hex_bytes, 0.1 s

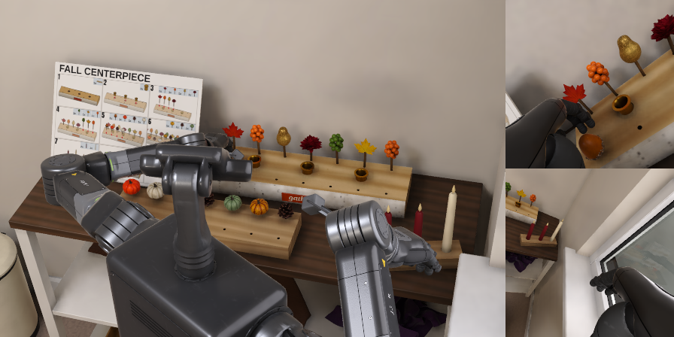R 161 986 908, 0 100 0, 72 0 69, 96, tips 15 -12 123, 21 106 124, 4 106 125, -13 107 122, -28 104 102. L -156 1364 1680, 7 97 24, -25 24 -94, 58, tips 15 -10 124, 24 -83 125, 6 -83 125, -10 -41 65, -22 -40 57. Base. Camera 1446, -4 63 77, 100 6 0

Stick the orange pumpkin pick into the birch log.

8008008008008008000008008008008008008008008008008008008008008008008097EB7DA80080080065980080080080080080080080080080080080E8017FF80E800800800
